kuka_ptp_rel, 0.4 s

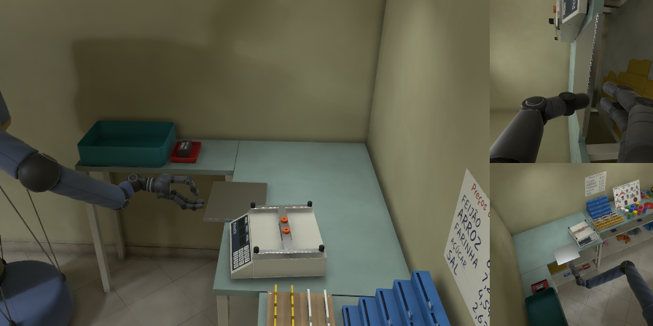R joints 69 20 -124 83 61 -62 -113, 989 -38 52, 100 -2 -9, -9 0 -100, 26, tips 0 16 156, 15 64 178, -15 65 178. Torso joints 748. Base. Camera 1284 -1570 1048, -6 87 -49, 100 7 -1

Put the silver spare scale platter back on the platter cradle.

PTP_REL {A1 -1.33, A2 -0.52, A3 5.21, A4 -6.21, A5 -9.61, A6 4.27, A7 6.07}
GRIP(24.7)
SET_thumb({thumb_x 0.0, thumb_y 1.9, thumb_z -3.1})
